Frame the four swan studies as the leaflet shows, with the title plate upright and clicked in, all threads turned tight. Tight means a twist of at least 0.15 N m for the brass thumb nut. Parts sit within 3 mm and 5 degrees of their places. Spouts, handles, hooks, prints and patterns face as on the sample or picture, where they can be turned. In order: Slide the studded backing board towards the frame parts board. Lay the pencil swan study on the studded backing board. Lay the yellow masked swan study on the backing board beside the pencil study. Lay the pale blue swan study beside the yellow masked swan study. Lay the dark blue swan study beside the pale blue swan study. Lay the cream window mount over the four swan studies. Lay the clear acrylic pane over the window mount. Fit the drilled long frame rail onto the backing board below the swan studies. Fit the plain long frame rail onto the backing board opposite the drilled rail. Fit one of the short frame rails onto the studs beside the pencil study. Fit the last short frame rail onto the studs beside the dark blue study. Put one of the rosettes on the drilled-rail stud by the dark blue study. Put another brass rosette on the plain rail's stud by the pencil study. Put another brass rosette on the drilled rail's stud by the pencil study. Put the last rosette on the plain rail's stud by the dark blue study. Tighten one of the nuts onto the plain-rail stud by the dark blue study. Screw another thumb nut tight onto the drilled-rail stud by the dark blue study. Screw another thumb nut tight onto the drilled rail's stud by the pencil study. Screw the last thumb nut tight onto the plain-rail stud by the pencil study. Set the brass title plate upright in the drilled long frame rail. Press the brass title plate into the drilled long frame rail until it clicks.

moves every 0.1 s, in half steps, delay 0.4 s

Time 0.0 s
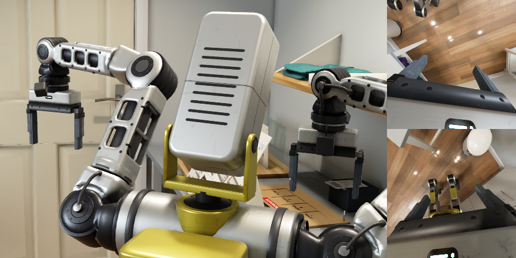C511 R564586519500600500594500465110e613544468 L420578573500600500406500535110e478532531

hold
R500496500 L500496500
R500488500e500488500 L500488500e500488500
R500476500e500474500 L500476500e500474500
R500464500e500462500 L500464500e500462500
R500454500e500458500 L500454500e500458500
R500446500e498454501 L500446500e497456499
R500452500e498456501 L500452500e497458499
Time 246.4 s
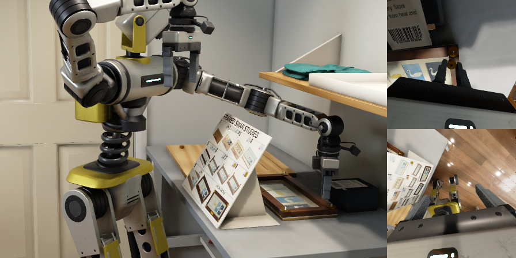C511 R492544606500600500449500414110e433502567 L603635662500600500491500400022e557572717

L517502500
L530506498
L527510497
L516512497500500500500
L507512498
L503512499
L500512500
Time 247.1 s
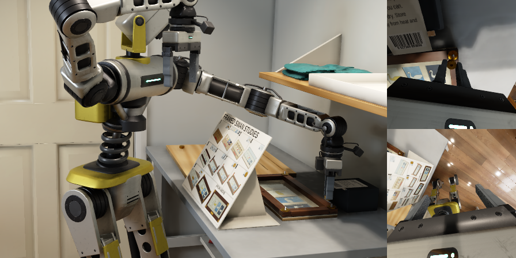C511 R492544606500600500449500414110e433502567 L606636662500600500491500400022e557571714

L500512500
L500508500
L500504500
hold
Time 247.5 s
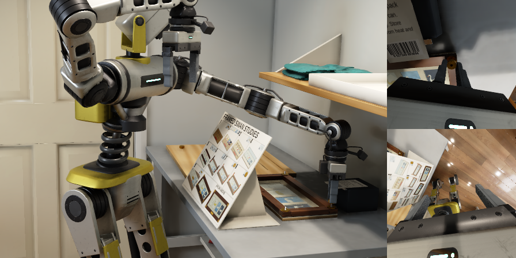C511 R492544606500600500449500414110e433502567 L608638662500600500491500400022e557572710

hold
L500502500500544500500
L500502500500586500500
L500502500500602500500
L500502500498604499500
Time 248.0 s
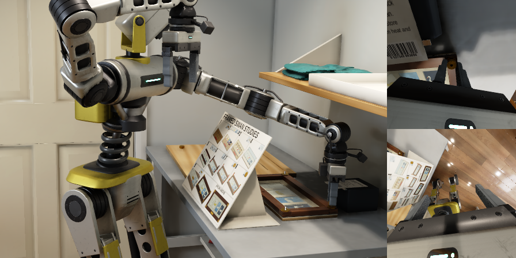C511 R492544606500600500449500414110e433502567 L608640662500600500491500400022e556572710

L500502500498604499500
L500502500500604500500
L500502500500604500500
L500502500500604500500
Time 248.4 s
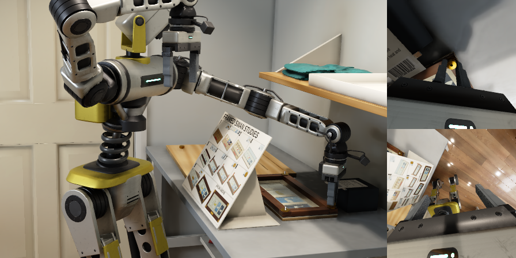C511 R492544606500600500449500414110e433502567 L608640662500600500444500417022e557572710

L500502500500604500500
L500502500500606500500
L500502500500606500500
L500502500500604500500
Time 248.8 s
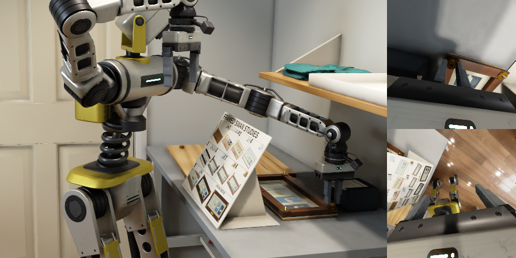C511 R492544606500600500449500414110e433502567 L608640662500600500402500480022e557571710

L498502499500604500500
L498502499498604499500
L498502499498604499500
L498502499500604500500
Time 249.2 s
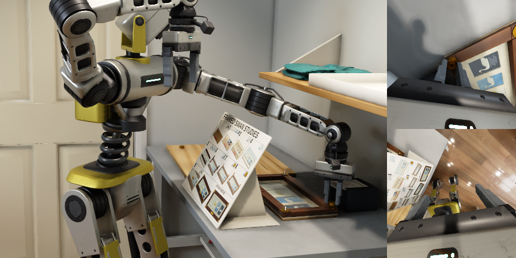C511 R492544606500600500449500414110e433502567 L609640662500600500417500555022e557570710

L498502499500604500500
L498502499500598500500
L498502499500562500500
L498502499500516500510
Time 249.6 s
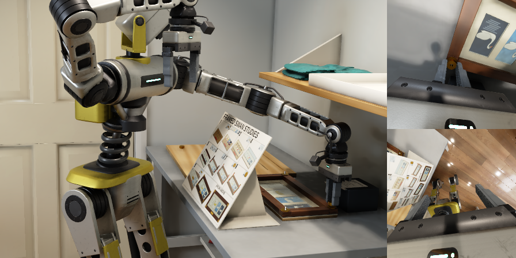C511 R492544606500600500449500414110e433502567 L609640662500600500479500598022e557570710

L498502499500460500509
L500502500500416500500
L501500503500398500500
L500500500500396500500
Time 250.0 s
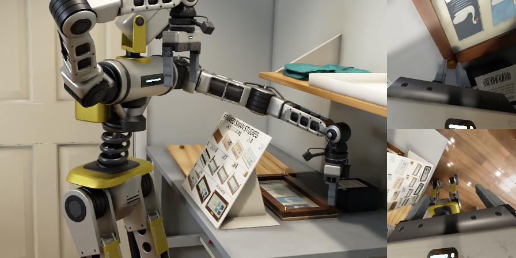C511 R492544606500600500449500414110e433502567 L609640662500600500542500591022e557569710

L500500500500394500500
L500500500499394502500
L502500501500394500500
L500500500500396500500
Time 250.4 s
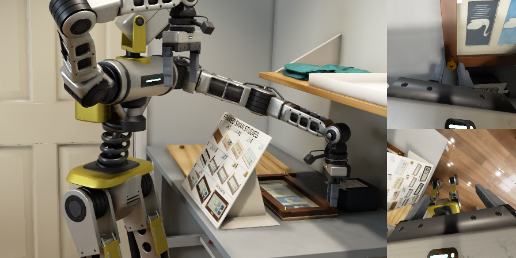C511 R492544606500600500449500414110e432502567 L608640662500600500494500600031e557570710

L500500500500396500500
L500500500500394500500
L500500500500394500500
L500502500500396500500
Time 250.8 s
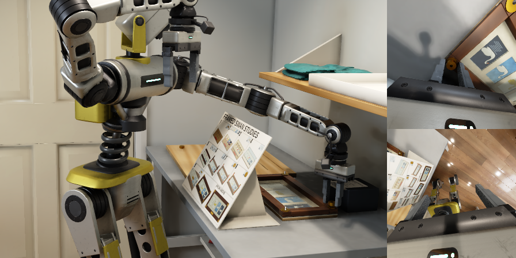C511 R492544606500600500449500414110e433502567 L609641662500600500425500566031e557570710

L500502500500396500500
L498500499500394500500
L498500499499394502500
L500500500499396502500
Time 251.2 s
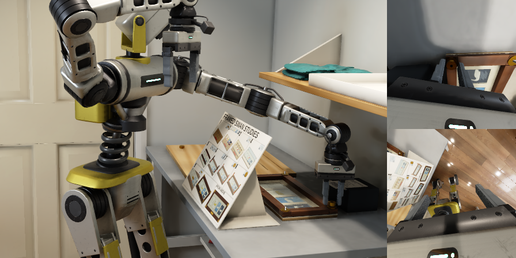C511 R492544606500600500449500414110e433502567 L608640662500600500400500494031e557570710

L500502500500396500500
L500500500500394500500
L502500501500394500500
L500500500502396501500e497510497
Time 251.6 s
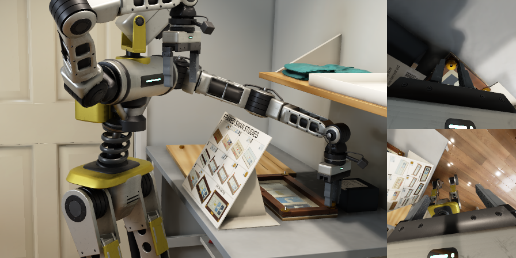C511 R492544606500600500449500414110e433502567 L608641662500600500434500425031e557571710

L498500499502396501500
L500500500500394500500
L502500501500394500500
L500502500500402500500
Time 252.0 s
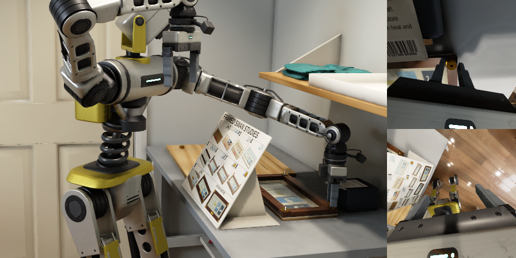C511 R492544606500600500449500414110e433502567 L609641662500600499506499400031e557572710

L498500499500440500500
L500500500500478500500
hold
hold
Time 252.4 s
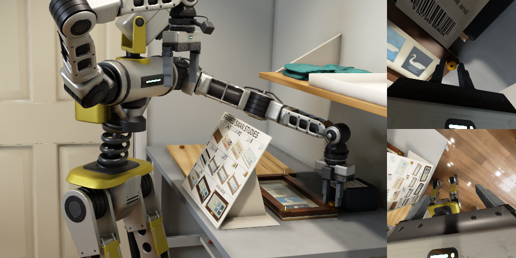C511 R492544606500600500449500414110e432502567 L609641662500600500575500434031e556573710

L500500500500544500481
L500500500500588500500
L500500500500604500500
L500500500500604500500
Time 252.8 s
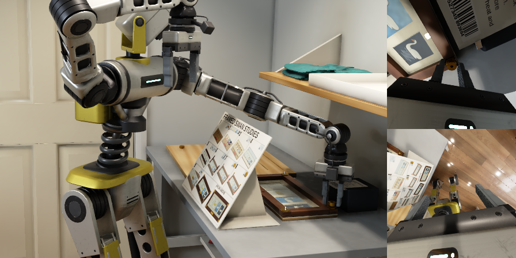C511 R492544606500600500449500414110e432502567 L608641662500600500590500457031e556574710

L500500500500606500500
L500500500500606500500
L500500500500606500500
L500500500498606499500
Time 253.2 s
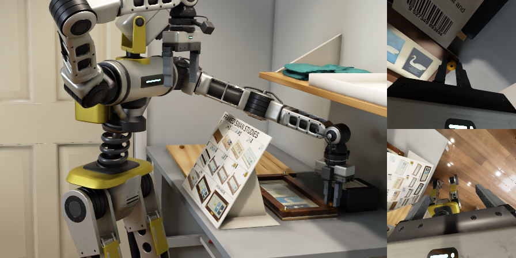C511 R492544606500600500449500414110e432502567 L608641661500600500557500418022e556573710

L500500500498604499500
L500500500500604500500
L500500500500606500500
L500500500498606499500
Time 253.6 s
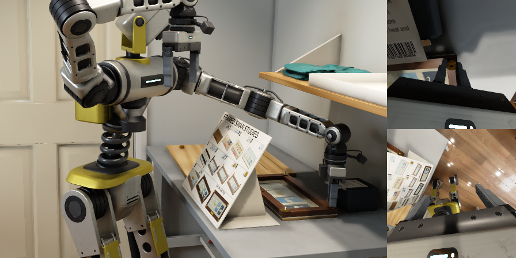C511 R492544606500600500449500414110e433502567 L608641662500600500482500402022e556572709

L500500500500604500500
L500500500500604500500
L500500500500606500500
L500500500500606500500
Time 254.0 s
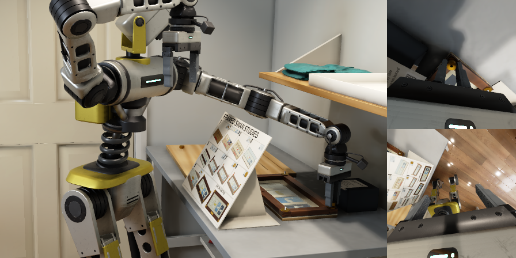C511 R492544606500600500449500414110e432502567 L608641662500600500418500443022e557572710

L500500500500606500500
L500500500498606499500
L500500500498604499500
L500500500500604500500
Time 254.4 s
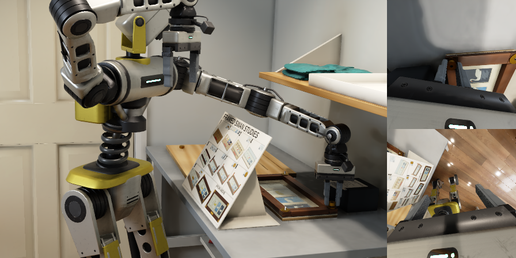C511 R492544606500600500449500414110e432502567 L608641662500600500402500517022e557571710

L500500500501606498500
L500500500501606498500
L500500500500606500500
L500500500500598500500
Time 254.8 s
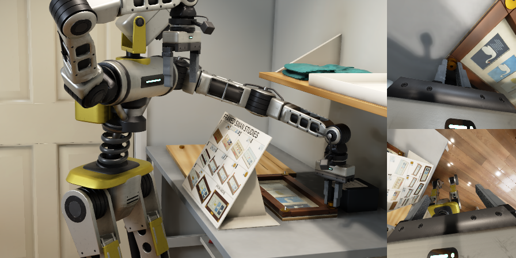C511 R492544606500600500449500414110e432502567 L608641662500600500443500582022e557570710

L500500500500562500500
L500500500500516500510
L500500500500460500509
L500500500500416500500
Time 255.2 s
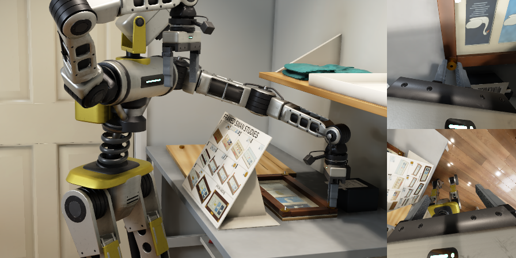C511 R492544606500600500449500414110e432502567 L608641662500600500518500598022e557570710

L499500502500398500500
L500500500500396500500
L500500500500394500500
L500500500499394502500
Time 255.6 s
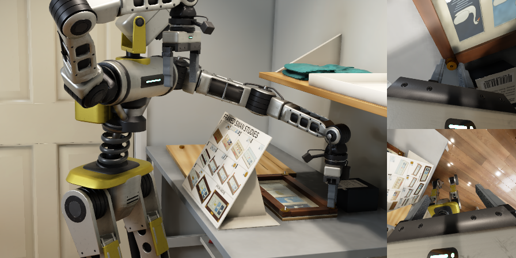C511 R492544606500600500449500414110e432502567 L608641661500600500532500595030e557570709

L500500500499396502500
L500500500500396500500
L500500500500394500500
L500500500500394500500
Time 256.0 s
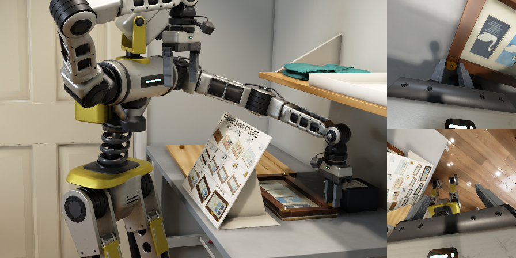C511 R492544606500600500449500414110e432502567 L609641662500600500456500590031e557570710

L500500500500394500500
L500500500500396500500
L500500500500396500500
L500500500500394500500
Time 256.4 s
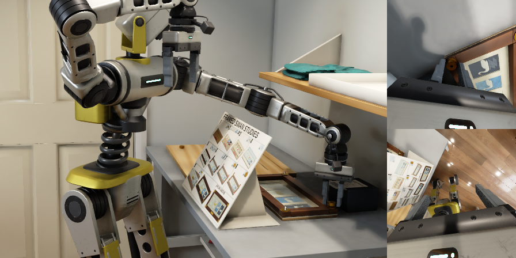C511 R492544606500600500449500414110e432502567 L608641662499600500406500533031e557570710

L500500500502394501500
L500500500502396501500e495510496
L500500500500396500500
L500502500500394500500
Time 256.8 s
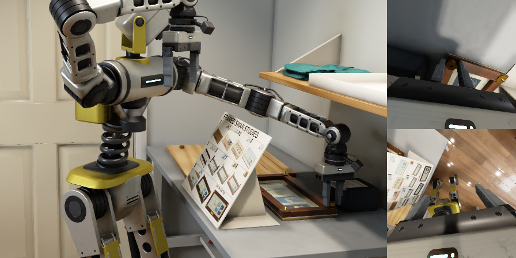C511 R492544606500600500449500414110e432502567 L608641662500600500410500457031e557571710

L500500500500394500500
L498500499500396500500
L500500500500396500500
L500500500500394500500
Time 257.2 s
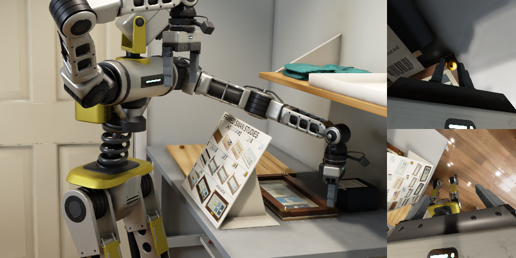C511 R492544606500600500449500414110e432502567 L608641662500600500467500406031e556573710

L500500500499394502500
L500500500499402502500
L500500500500438500500
hold
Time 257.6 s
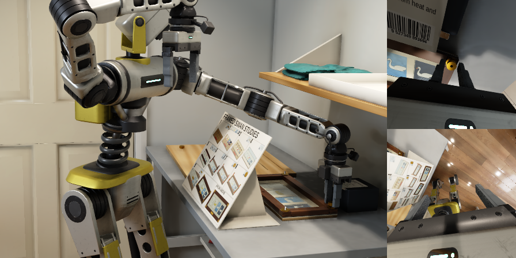C511 R492544606500600500449500414110e432502567 L608641662500600500543500410031e556573710

hold
hold
L500500500500544500481
L500500500500588500500
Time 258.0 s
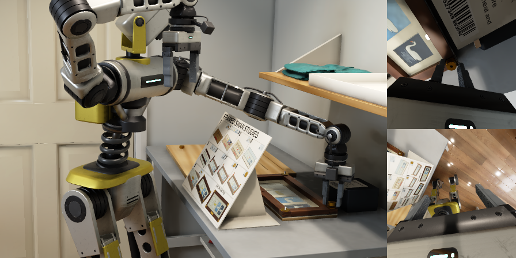C511 R492544606500600500449500414110e432502567 L608641662500600500589500455031e556574710

L500500500500604500500
L500500500500604500500
L500500500500604500500
L500500500500606500500
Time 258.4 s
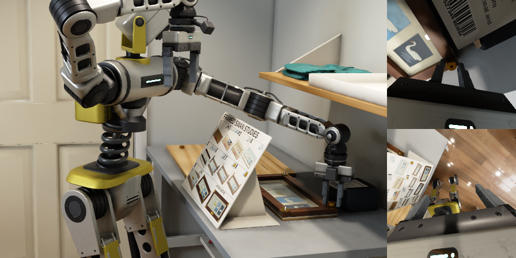C511 R492544606500600500449500414110e432502567 L608641662500600500584500446029e556574710

L500500500500606500500
L500500500500606500500
L500500500498604499500
L500500500498604499500
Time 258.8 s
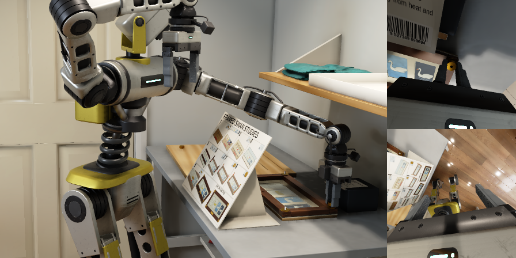C511 R492544606500600500449500414110e432502567 L608641662500600500522500402020e556573709

L500500500498606499500
L500500500500606500500
L500500500500606500500
L500500500498604499500
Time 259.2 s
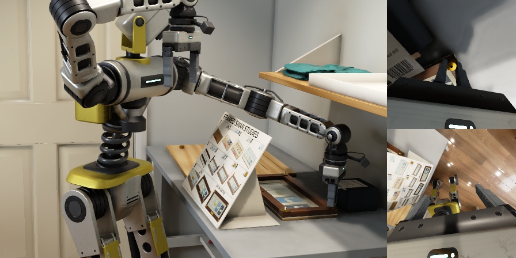C511 R492544606500600500449500414110e432502567 L608641661500600500446500416020e557572709

L499500502498604499500
L499500502500606500500
L500500500501606498500
L502500501501606498500
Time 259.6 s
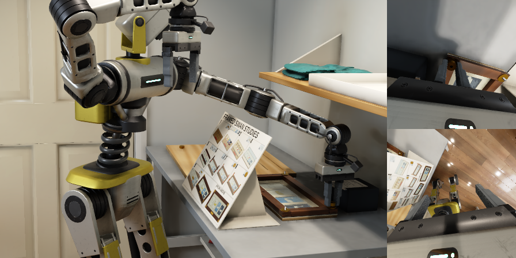C511 R492544606500600500449500414110e432502567 L608641661499600500402500479020e557571709

L502500501500606500500
L502500501500604500500
L502500501498604499500
L502500501498606499500
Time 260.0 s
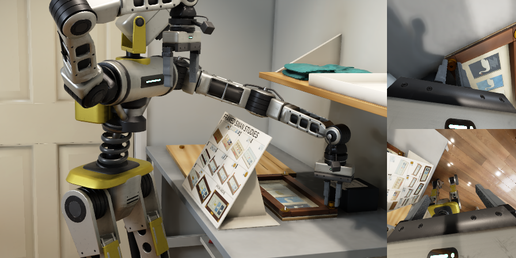C511 R492544606500600500449500414110e433502567 L608641661500600500416500554020e557571710

L502500501501606498500
L502500501499598497500
L502500501498562499500
L502500501500514500511
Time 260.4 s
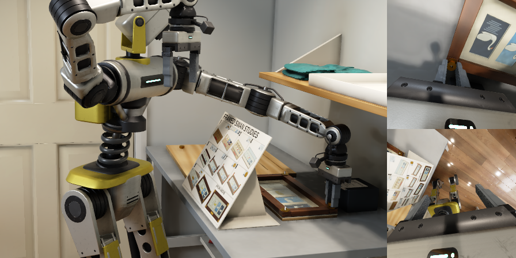C511 R492544606500600500449500414110e432502567 L608641662499600500478500598020e557570709

L500500500500460500500
L500500500500418500500
L500500500500398500500
L500500500500394500500
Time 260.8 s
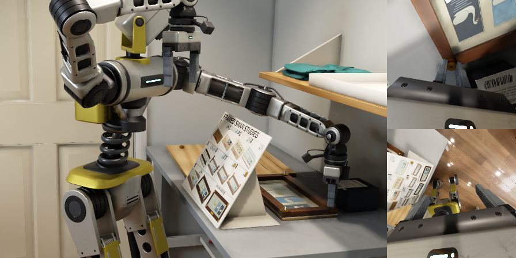C511 R492544606500600500449500414110e432502567 L608641662500600500543500591020e557570710

L498500499499394502500
L498500499499394502500
L500500500500396500500
L501500498500396500500
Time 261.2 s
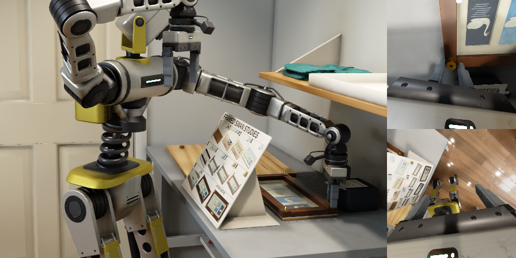C511 R492544606500600500449500414110e433502567 L609641662500600500494500600031e557570710

L500500500500394500500
L500500500500394500500
L500500500500396500500
L500500500500396500500
